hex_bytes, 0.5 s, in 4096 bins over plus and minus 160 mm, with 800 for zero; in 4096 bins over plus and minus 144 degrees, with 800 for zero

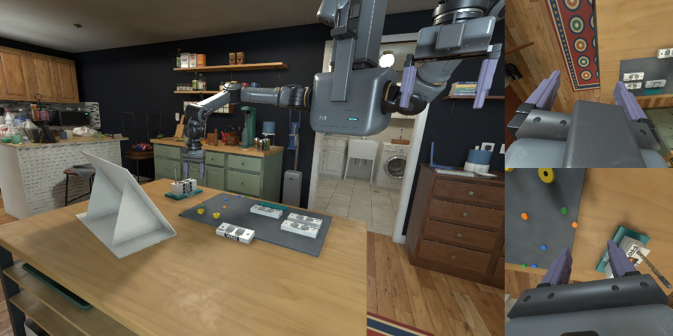R -259 292 1045, 0 100 1, -100 0 3, 62. L 336 -38 432, 0 100 0, -73 0 69, 94. Base. Camera 432, 1 23 97, 100 -5 0

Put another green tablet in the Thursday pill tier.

AB15D5BEF8027FD6B7586800800800800800800000800800800
